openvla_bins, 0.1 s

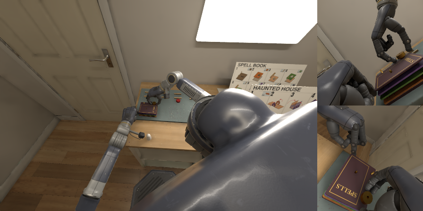R -28 -20 725, 1 62 79, -98 -14 12, 35, tips 15 22 124, 24 72 125, 6 72 125, -10 41 66, -21 39 59. L -142 43 698, 10 -6 99, -11 99 7, 0, tips 21 -44 80, 18 -48 124, 6 -43 74, -10 -40 66, -22 -39 60. Base. Head -41 52. Camera 627, 0 -62 -79

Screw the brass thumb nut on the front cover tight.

128 128 127 128 105 97 92 128 128 128 128 128 128 128 128 128 128 128 128 128 128 128 128 128 128 128 128 128 1 128 128 128 128 128 128 128 128 128 128 128 128 128 128 128 128 128 128 128 128
